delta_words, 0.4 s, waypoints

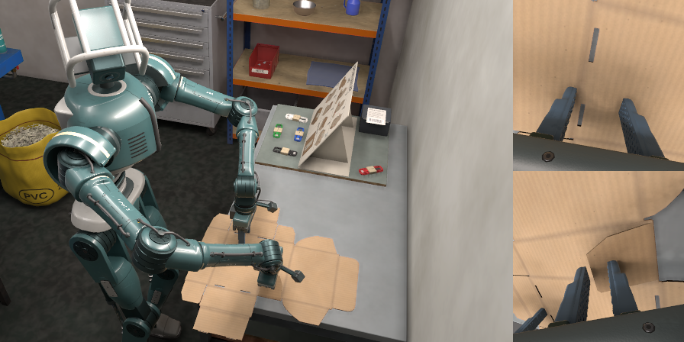R 84 1133 909, 9 91 41, -23 42 -88, 22. L 1 1159 1089, 0 100 0, -26 0 -97, 49. Base. Camera 1174, 2 63 77, 100 -3 0

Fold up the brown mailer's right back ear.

R right 3 down 9 away 5 tipnear 2 tipleft 1 open 1 L down 11 tipaway 0 close 2 B500500500
